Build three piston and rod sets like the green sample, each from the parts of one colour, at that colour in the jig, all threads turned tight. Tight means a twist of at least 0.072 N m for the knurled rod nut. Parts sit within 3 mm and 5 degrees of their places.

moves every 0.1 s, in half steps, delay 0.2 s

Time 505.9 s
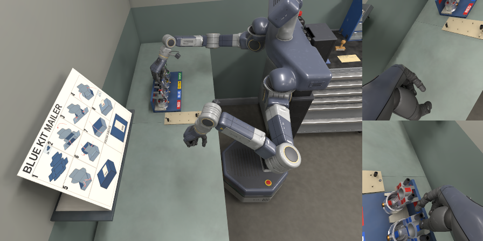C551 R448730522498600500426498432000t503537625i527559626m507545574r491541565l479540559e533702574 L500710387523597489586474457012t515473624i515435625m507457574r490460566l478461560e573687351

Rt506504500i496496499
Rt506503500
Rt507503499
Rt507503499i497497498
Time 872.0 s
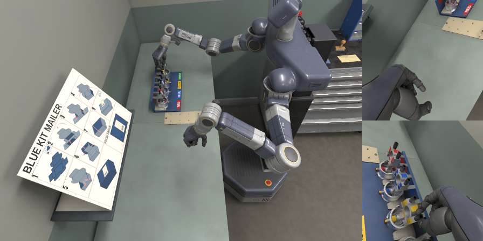C551 R449731556500600500426500432000t507538624i522554625m507545570r490541563l479541556e535712570 L500710387523597489586474457012t515473624i515435625m507457574r490460566l478461560e573687351

Rt508511497i499490496
Rt507506498i500495497
Rt504498500i501503499
Rt503494500i501506500
Rt504494501i500506501
Rt503496501i498504501
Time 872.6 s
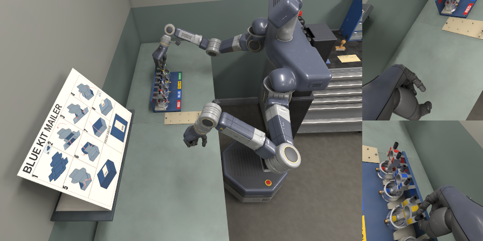C551 R449732556500600500426500432000t507537623i520555625m507545570r490541563l479541556e535712570 L500710387523597489586474457012t515473624i515435625m507457574r490460566l478461560e573687351

Rt504498500i496502500
Rt504499500i496501500
Rt499500500i501500500
Rt500500501i499500500m500499503r500500502l500500502
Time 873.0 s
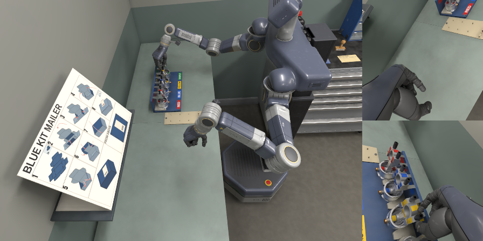C551 R449731556500600500426500433008t512531624i519562625m507545570r490541563l479541556e535712570 L500710387523597489586474457012t515473624i515435625m507457574r490460566l478461560e573687351

Rt501500500i498501500m499499504
R503498500t502499500i497502500r500500502
R503482497i498502500r500500502l500499501
R503460492m500500501
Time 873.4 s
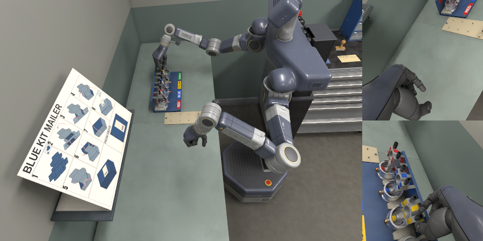C551 R449731556500600500426500433008t514530624i516563625m506544573r490541564l479541558e535712570 L500710387523597489586474457012t515473624i515435625m507457574r490460566l478461560e573687351

R500452460l500499501
R498458419e480486480
R499470392500500497500
R499480384
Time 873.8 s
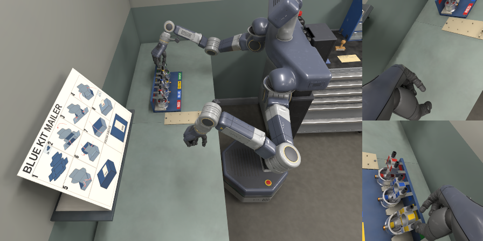C551 R448724550500600500426500433010t514529624i515564625m506544574r490541566l479540559e533710569 L500710387523597489586474457012t515473624i515435625m507457574r490460566l478461560e573687351

R500496381
R499512384
R500524399
R500530418
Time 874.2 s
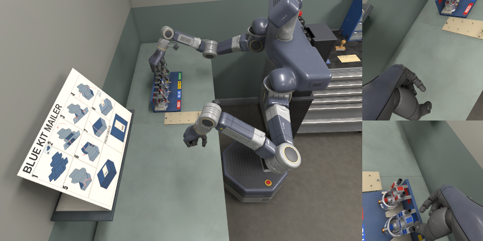C551 R448721524501600500426501433010t514529624i515564625m506544574r490541566l479539559e528710561 L500710387523597489586474457012t515473624i515435625m507457574r490460566l478461560e573687351

R501536449
R503540482e507518496
R503528500
hold
